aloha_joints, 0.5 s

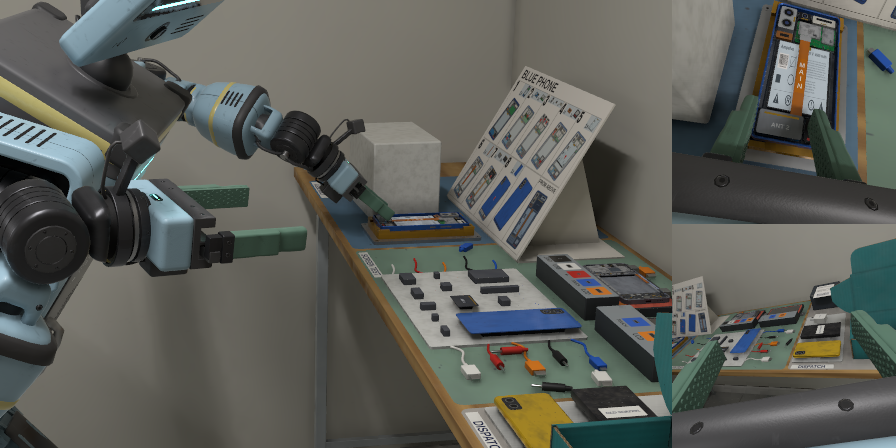R joints 15 48 67 138 -73 63 -5, 373 -396 297, 85 53 -7, 52 -85 -8, 110. L joints 120 99 -102 119 -136 40 54, 497 545 45, 75 17 -64, 21 -98 -1, 45. Torso joints 339. Base. Camera 471 -1390 585, -3 96 -28, 100 3 1
[2.093, 1.737, -1.774, 2.076, -2.373, 0.704, 0.949, 0.41, 0.265, 0.835, 1.178, 2.406, -1.280, 1.102, -0.095, 1.00, 0.339, 0.000, 0.000, 0.000]

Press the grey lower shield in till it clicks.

[2.094, 1.738, -1.767, 2.078, -2.367, 0.708, 0.942, 0.11, 0.265, 0.835, 1.178, 2.406, -1.280, 1.102, -0.095, 1.00, 0.339, 0.000, 0.000, 0.000]
